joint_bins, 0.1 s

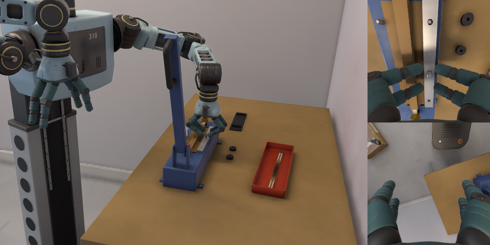R joints -3 119 24 132 -55 84 137, 329 -261 304, 0 0 -100, 0 100 0, 112, tips 19 -66 131, 19 66 131, -19 66 131, -19 -66 131. L joints 58 64 -71 116 -107 87 70, 415 254 82, 0 0 -100, 94 33 0, 15, tips 19 16 109, 19 -16 109, -19 -16 109, -19 16 109. Torso joints 706. Base. Camera 1034 -813 640, -51 77 -38, 82 57 3

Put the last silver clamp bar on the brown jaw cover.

128 128 128 128 128 128 128 255 128 128 128 128 128 128 128 128 128 128 128 128 130 140 133 138 136 131 126 36 128 128 128 128 128 128 128 128 128 128 128 128 128 128 128 128
